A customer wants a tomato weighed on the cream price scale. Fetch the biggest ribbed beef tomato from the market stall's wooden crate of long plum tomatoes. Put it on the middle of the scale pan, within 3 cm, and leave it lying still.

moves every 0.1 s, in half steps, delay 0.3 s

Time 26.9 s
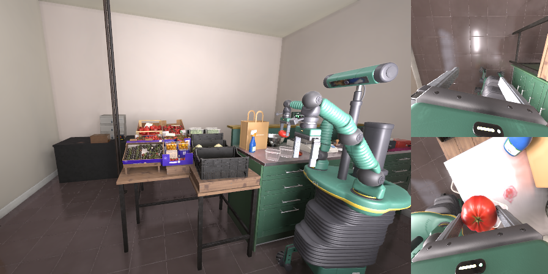C512 R680572624500600500489499599087e730519564 L615567433500600500495500600110e679540452

B444486498
B446487498
B448488497
B451488498
B454489498
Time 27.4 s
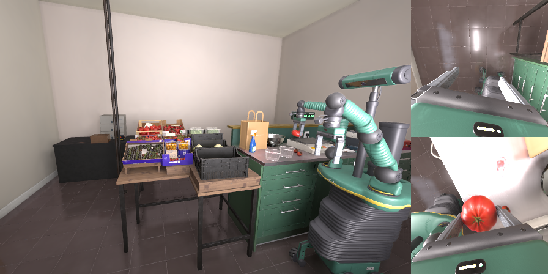C512 R715572634500600501490499600087e764519574 L648567444500600500496500600110e712540462

B456489498
B459490498
B462491499
B466492499
B469492499
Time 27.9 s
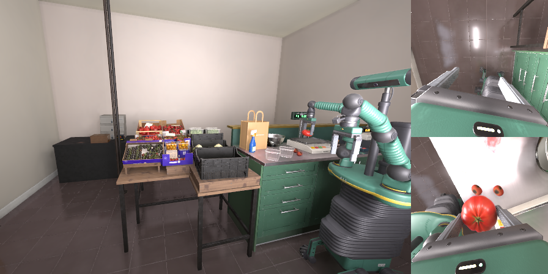C512 R742572642500600501491499600087e791519582 L674567453500600500497500600110e738540470

B472493499
B476494499
B479495499
B483496499
B486497499
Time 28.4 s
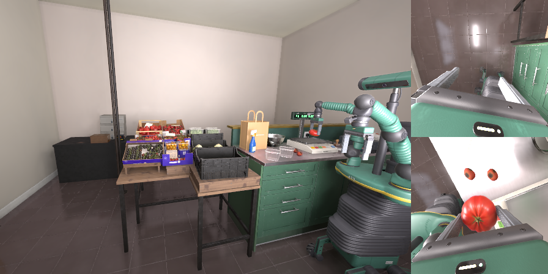C512 R762572647500600501492499600087e810519587 L692567458500600500498500600110e757540476

B490497500
B494498500
B497499500
hold
hold
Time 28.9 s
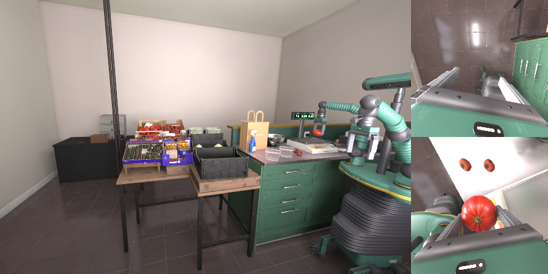C512 R771572650500600501492499600087e819519589 L701567461500600500498500600110e765540478

hold
hold
R508498512
R513502529
R520510553499500499500
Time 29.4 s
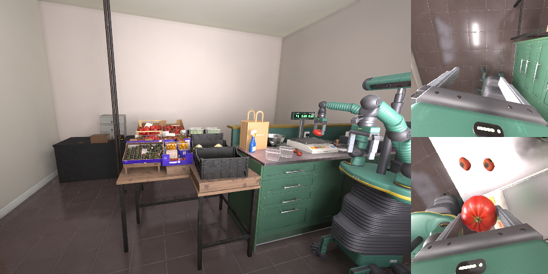C512 R771572650500600501492499600087e820519590 L702567461500600500498500600110e766540478

R527514574499500499500
R533518590497500500500
R539520599497500500500
R539522601499500499500
R539522601500500497500
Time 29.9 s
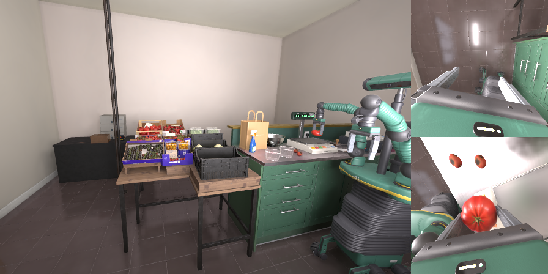C512 R776575663500600499492501600087e814519595 L702567461500600500498500600110e766540478

R539522601499500499500
R540520603499500499500
R540520603499500499500
R539522599499500499500
R533532584
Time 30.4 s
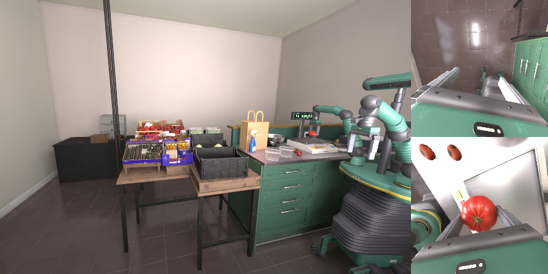C512 R785582690501600495492505600087e801524615 L702567461500600500498500600110e766540478

R528542567501500499500
R517546541
R508544520
R504534504
R503520497500500500500
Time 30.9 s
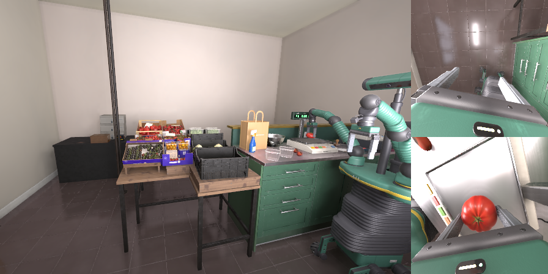C512 R794592713503600493492507599087e798539639 L702567462500600500498500600110e766540478

R502506496
hold
hold
hold
R501504499499500501523
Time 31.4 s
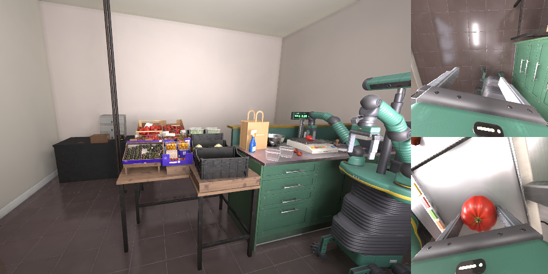C512 R794599714503600494492506599087e798540641 L702567461500600500498500600110e766540478

hold
hold
hold
hold
R502494496
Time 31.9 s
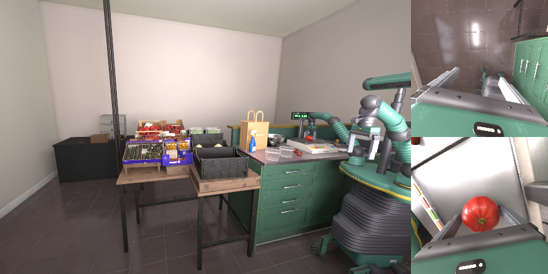C512 R794600714503600493492507599109e798541641 L702567461500600500498500600110e766540478

R500488497
R501478499
R501462501
R500442503
R503430489
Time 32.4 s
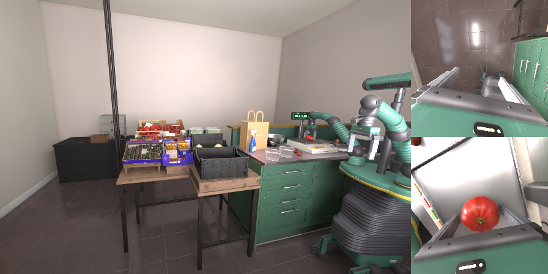C512 R794598714503600493492507599110e798540641 L702567461500600500498500600110e766540478

R508428465
R511432439
R516444418
R519458413
R516466421
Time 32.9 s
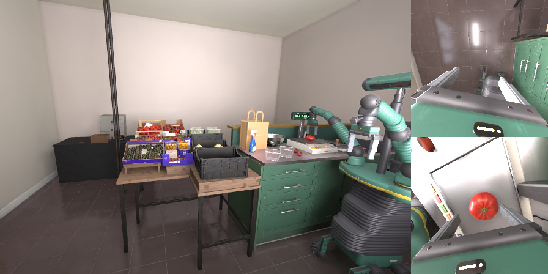C512 R795583711503600493492507599110e800541642 L702567462500600500498500600110e766540478

R514472440
R511480459
R506488478
R503494489
R502498496
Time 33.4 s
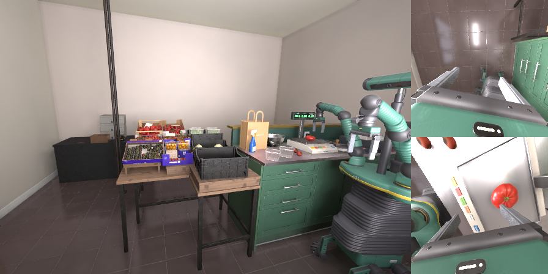C512 R798573691503600494492506599110e803526620 L702567461500600500498500600110e766540478

hold
hold
hold
hold
hold
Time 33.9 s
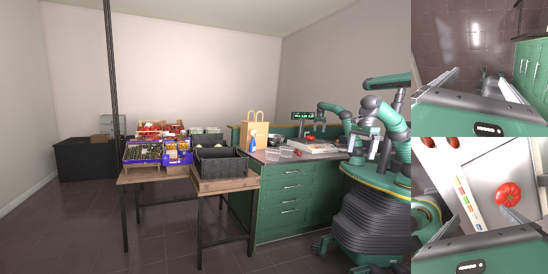C512 R798573690503600493492507599110e804526619 L702567461500600500498500600110e766540478

hold
hold
hold
hold
hold
